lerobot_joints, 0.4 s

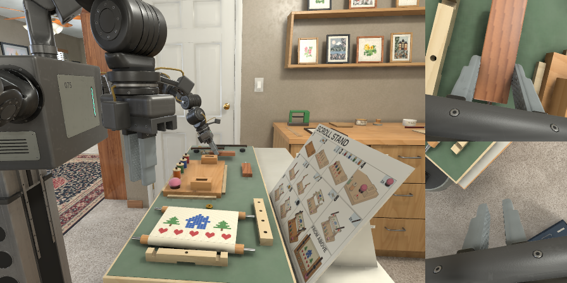R joints 147 54 -134 125 -79 29 -81, 400 -399 264, -1 0 -100, 79 -61 0, 18. L joints 101 60 -123 107 -41 -17 -54, 572 400 58, 48 -10 -87, -11 -99 5, 39. Torso joints 713. Base. Camera 490 -741 399, 5 97 -24, 100 -6 -1
{"right_j1.pos": 147.3, "right_j2.pos": 54.4, "right_j3.pos": -133.7, "right_j4.pos": 124.8, "right_j5.pos": -78.8, "right_j6.pos": 28.5, "right_j7.pos": -81.5, "right_grip.pos": 16, "left_j1.pos": 101.4, "left_j2.pos": 60.3, "left_j3.pos": -122.8, "left_j4.pos": 107.4, "left_j5.pos": -41.1, "left_j6.pos": -17.0, "left_j7.pos": -54.4, "left_grip.pos": 35, "t1.pos": 712.7, "forward.pos": 0.0, "left.pos": 0.0, "turn_left.pos": 0.0}

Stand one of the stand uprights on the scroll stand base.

{"right_j1.pos": 147.5, "right_j2.pos": 54.5, "right_j3.pos": -133.7, "right_j4.pos": 124.8, "right_j5.pos": -78.8, "right_j6.pos": 28.6, "right_j7.pos": -81.5, "right_grip.pos": 16, "left_j1.pos": 104.2, "left_j2.pos": 61.2, "left_j3.pos": -120.0, "left_j4.pos": 105.7, "left_j5.pos": -45.0, "left_j6.pos": -4.3, "left_j7.pos": -40.7, "left_grip.pos": 0, "t1.pos": 712.5, "forward.pos": 0.0, "left.pos": 0.0, "turn_left.pos": 0.0}
